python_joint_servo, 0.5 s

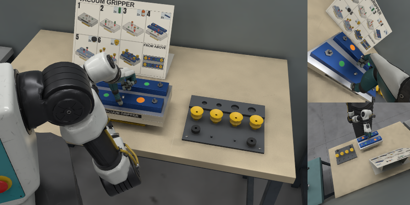R joints -2 16 124 -13 -94 26, 378 -363 128, -9 -18 -98, 87 -49 1, 61, tips 15 9 124, 24 85 125, 6 85 126, -10 40 66, -21 40 59. Torso joints 434. Base. Camera -533 -201 938, 70 -21 -68, -29 -96 -1
arm.servo_j([-0.032, 0.271, 2.156, -0.222, -1.637, 0.456])
arm.gripper.move(0.061)
arm.move_thumb(0.015, 0.009, 0.124)
arm.move_index(0.024, 0.085, 0.125)
arm.move_middle(0.006, 0.085, 0.126)
arm.move_ring(-0.010, 0.040, 0.066)
arm.move_little(-0.021, 0.040, 0.059)
torso.move(0.434)
base.move(0.000, 0.000, 0.000)

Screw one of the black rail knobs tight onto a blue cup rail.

arm.servo_j([0.036, 0.295, 2.219, -0.194, -1.764, 0.427])
arm.move_thumb(0.015, 0.008, 0.124)
arm.move_little(-0.021, 0.039, 0.059)
